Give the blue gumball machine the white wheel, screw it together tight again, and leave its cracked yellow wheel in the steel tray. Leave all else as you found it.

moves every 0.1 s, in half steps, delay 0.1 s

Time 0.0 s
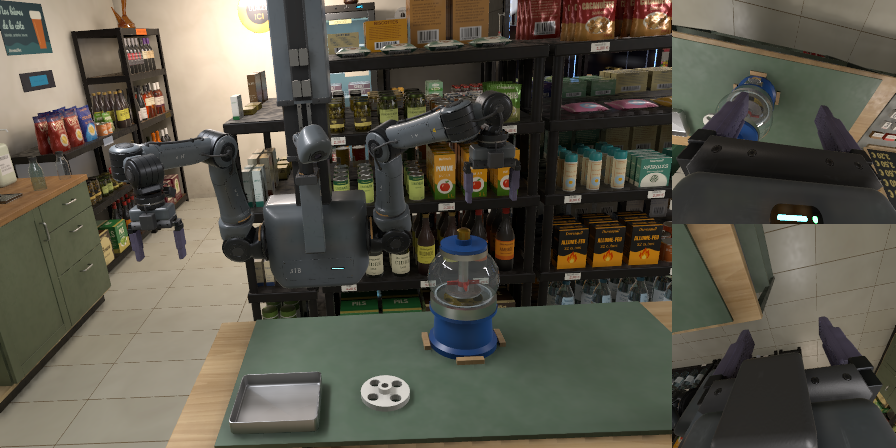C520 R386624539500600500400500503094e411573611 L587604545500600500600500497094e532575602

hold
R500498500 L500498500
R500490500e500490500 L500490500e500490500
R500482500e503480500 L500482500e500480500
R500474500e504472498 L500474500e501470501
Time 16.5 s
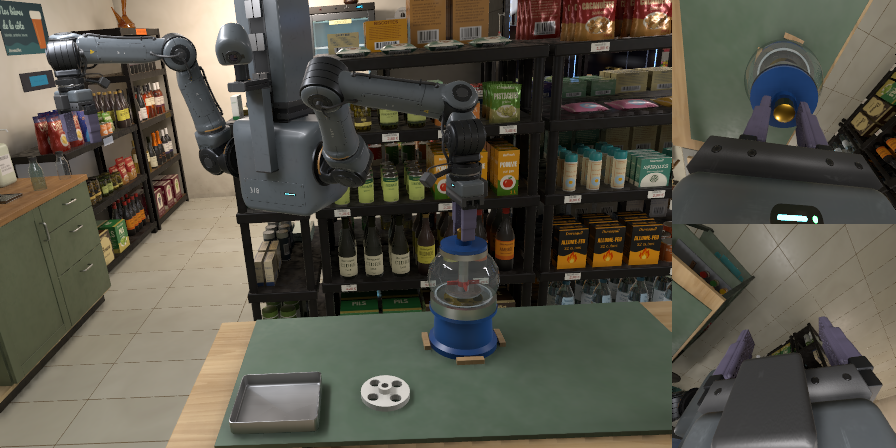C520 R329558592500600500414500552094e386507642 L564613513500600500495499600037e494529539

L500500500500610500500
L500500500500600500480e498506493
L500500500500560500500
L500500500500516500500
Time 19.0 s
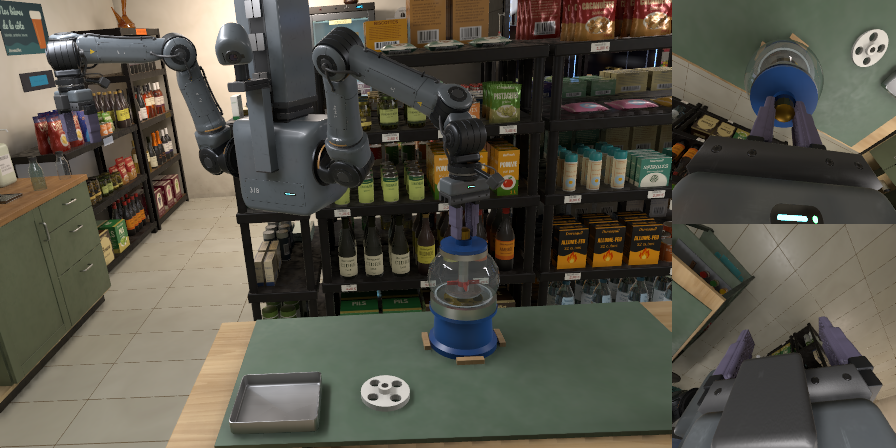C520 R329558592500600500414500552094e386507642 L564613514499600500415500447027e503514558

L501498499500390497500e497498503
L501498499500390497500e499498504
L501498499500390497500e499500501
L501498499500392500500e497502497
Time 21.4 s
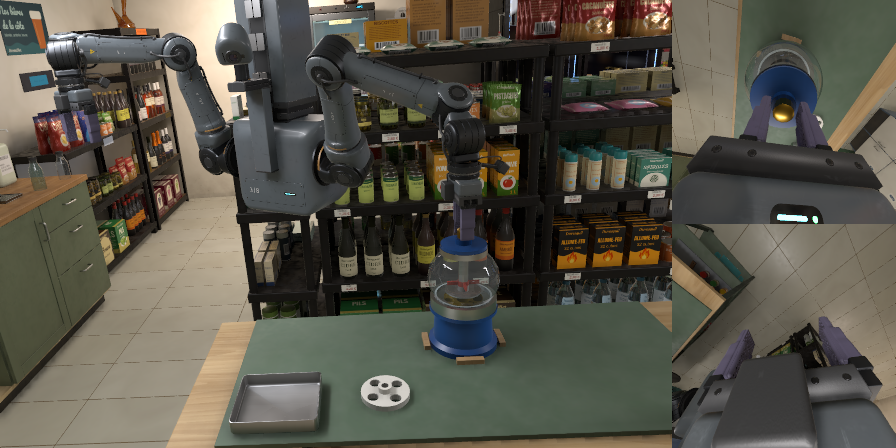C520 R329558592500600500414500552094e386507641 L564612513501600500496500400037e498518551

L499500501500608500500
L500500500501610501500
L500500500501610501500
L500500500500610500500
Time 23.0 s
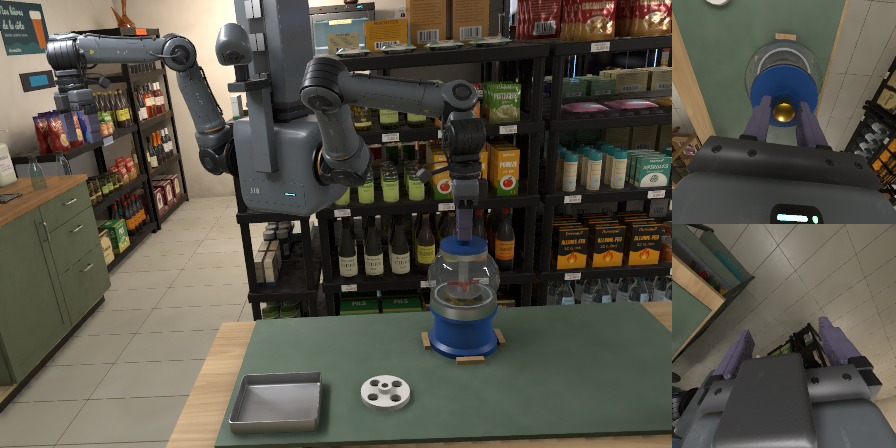C520 R329558592500600500414500552094e386507642 L564612513500600500524500597037e494529539

L500500500500600500480
L499502501501560501500
L500500500500516500500
hold
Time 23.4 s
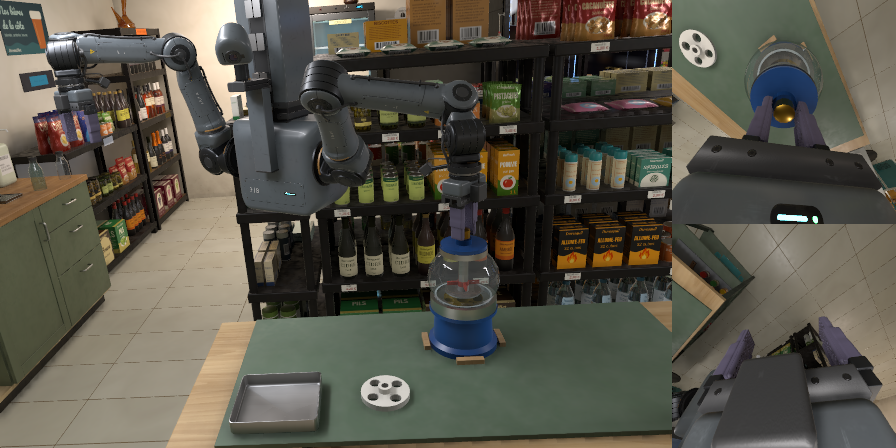C520 R329558592500600500414500552094e386507641 L564613514500600501573500568028e493530537

hold
hold
hold
L500498500500452500500e505486513
L500498500500406500500
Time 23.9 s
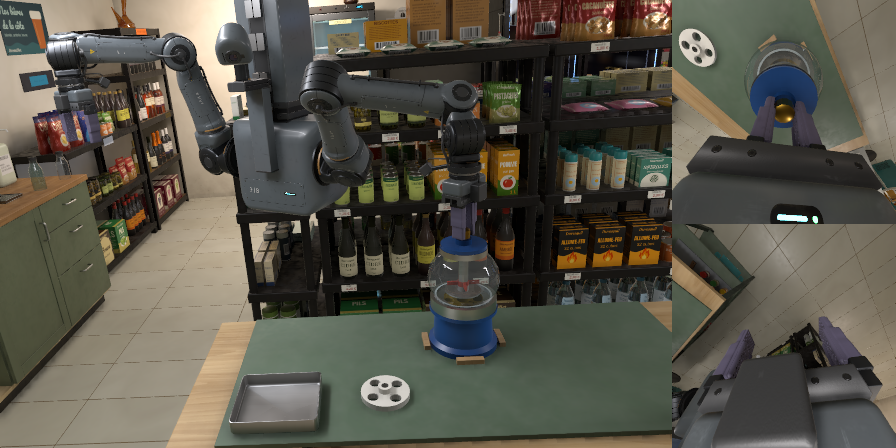C520 R329558592500600500414500552094e386507641 L564613513500600500561500579027e493529538

L500498500500392500500
L500498500500392500500e509476525
L500498500500390500500
L500498500500390500500
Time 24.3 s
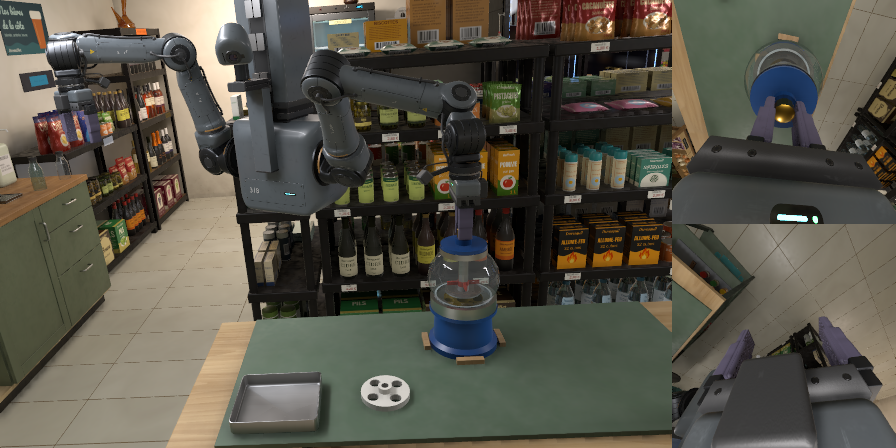C520 R329558592500600500414500552094e386507641 L564613513499600500494500600027e495526542

L500498500500392500500e511476527
L500498500500392500500
L500498500500390500500
L500498500500390500500e512478528
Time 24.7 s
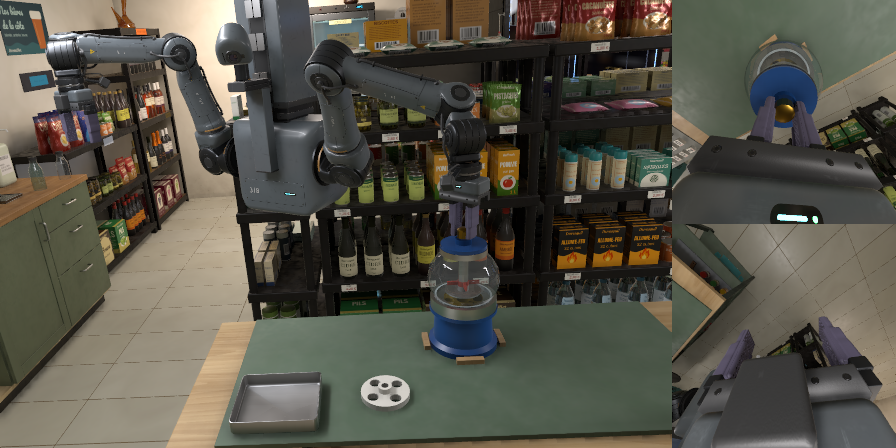C520 R329558592500600500414500552094e386507641 L564613513499600500416500554027e498520549

L500498500500392500500
L500498500500390500500
L500498500501390499500e514482529
L500498500501392499500
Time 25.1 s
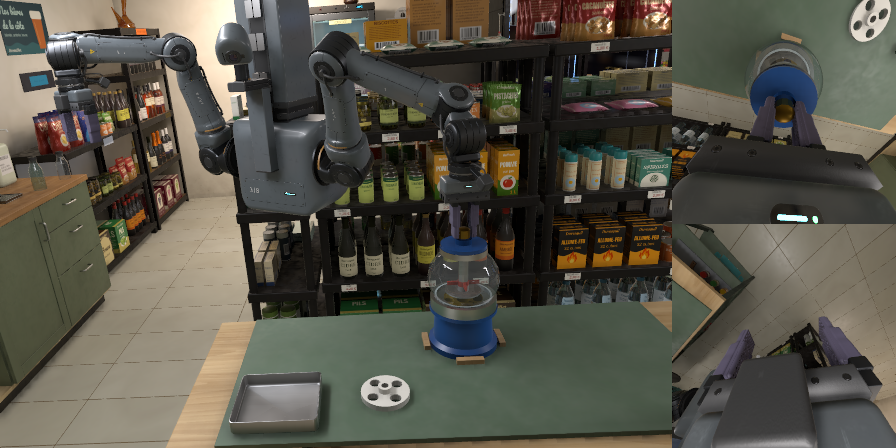C520 R329558592500600500414500552094e386507641 L564612513500600500403500474027e501516555

L500498500499392499500
L500498500499390499500e506492514
L500498500500390500500e503496506
L500498500500390500500e500498500
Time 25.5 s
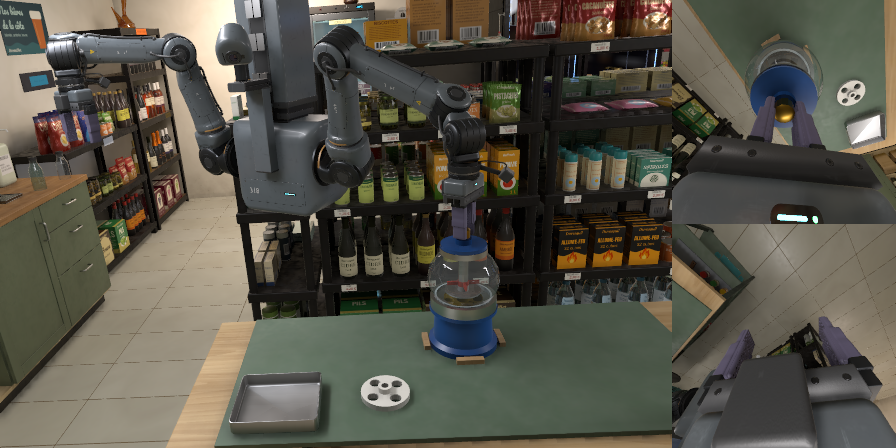C520 R329558592500600500414500552094e386507642 L564612513500600499445500416027e503514558

L500498500500390500500e499500499
L500498500500392500500e500500503
L500498500500392500500e500500500
L500498500500390500500e500500500
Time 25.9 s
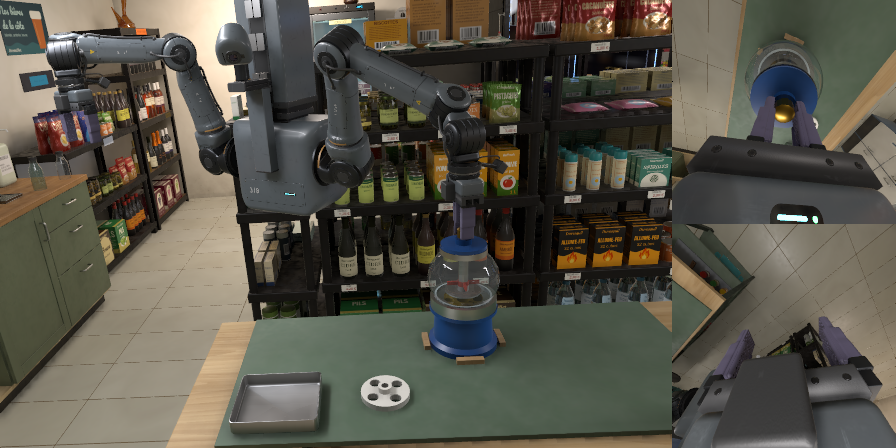C520 R329558592500600500414500552094e386507641 L564612513500600500525500403027e503513558

L500498500500390500500e500500500
L500498500500390500500e500500500
L500498500500390500500
L500498500500398500510e512492514
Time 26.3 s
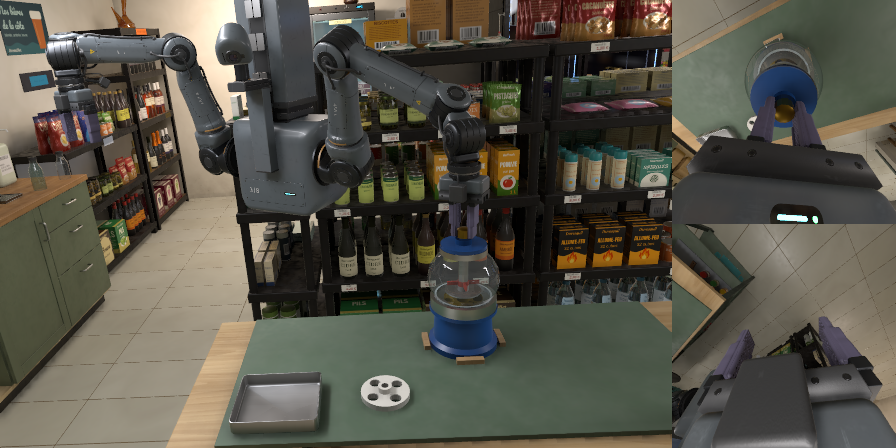C520 R329558592500600500414500552094e386507641 L564612514500600500589500454027e503513558

L500498500500438500500
L500498500500478500500
hold
hold
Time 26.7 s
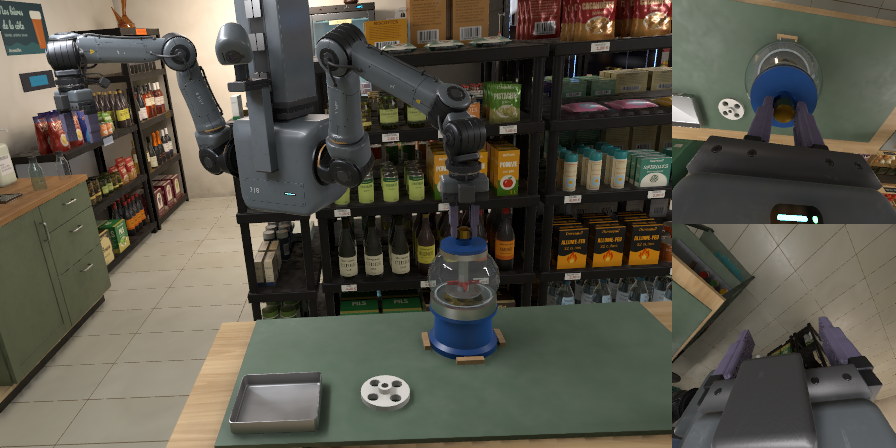C520 R329558592500600500414500552094e386507641 L564612513500600500600500491037e504512560

hold
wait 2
L500500500500546500500
L500500500500594500500
L501500499500610500500
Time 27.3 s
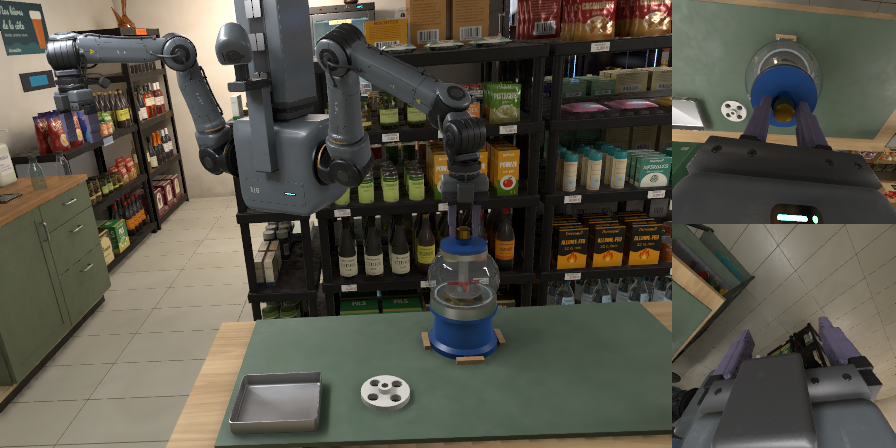C520 R329558592500600500414500552094e386507641 L564612514500600500597500477037e504513559

L501500499500608500500
L500500500500610500500
L500500500500610500500
L500500500500610500500
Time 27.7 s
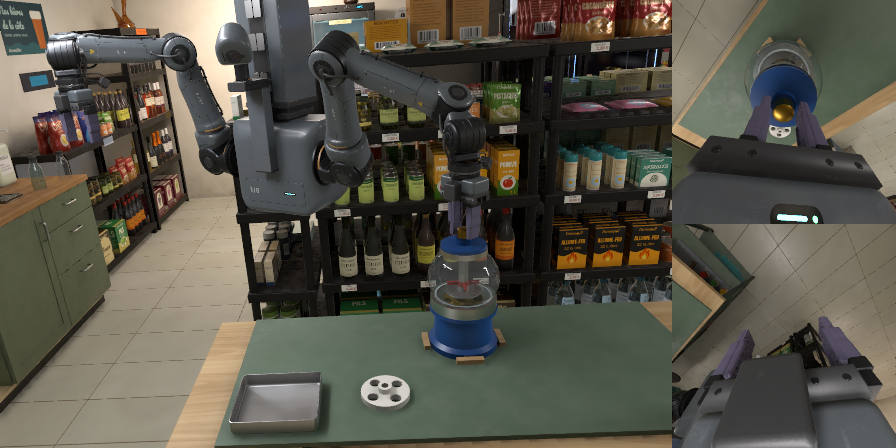C520 R329558592500600500414500552094e386507641 L564612513500600500539500408037e498518551

L500502500500608500500e488518478
L500502500500608500500
L500500500500610500500
L500500500500610500500
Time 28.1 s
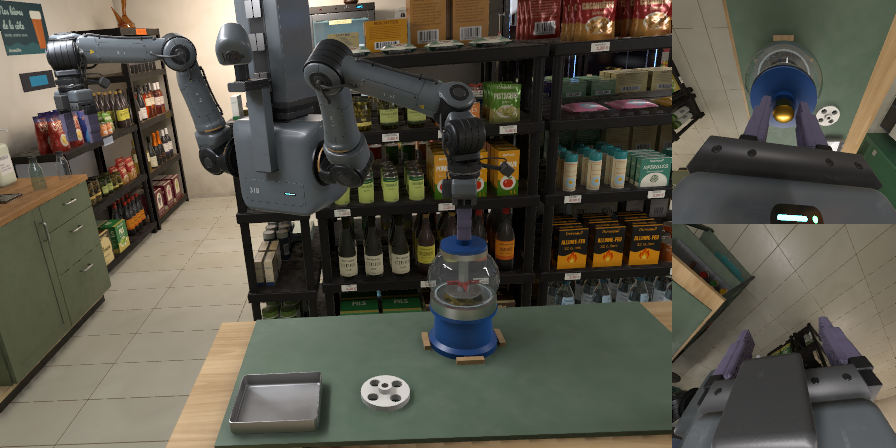C520 R329558592500600500414500552094e386507641 L564612513500600499468500405037e496521547

L500500500500610500500
L500500500500610500500e494518480
L500500500500610500500
L500500500500610500500
